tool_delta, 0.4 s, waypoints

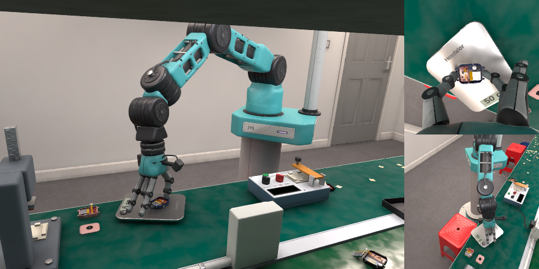R -98 387 676, 10 99 -10, -57 -2 -82, 40, tips 0 -31 122, 19 77 116, 0 25 123, -19 81 113. Camera 416, 1 30 96, 100 -3 0

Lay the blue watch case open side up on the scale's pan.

R500500500500500500502t500499500i500502499m500501500r500500500
